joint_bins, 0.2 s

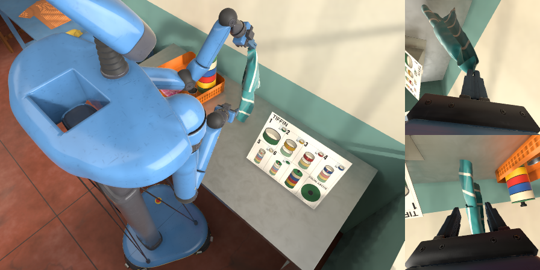R joints -16 -10 139 0 -71 0, 494 -95 281, 81 24 -53, -28 96 0, 55. L joints -22 57 91 0 -109 -55, 696 -34 509, 59 -24 -77, 80 29 52, 3. Torso joints 752. Base. Camera -238 -600 1298, 42 40 -81, 69 -73 -1

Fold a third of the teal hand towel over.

128 128 128 128 128 128 150 128 129 128 128 128 128 15 128 128 128 128
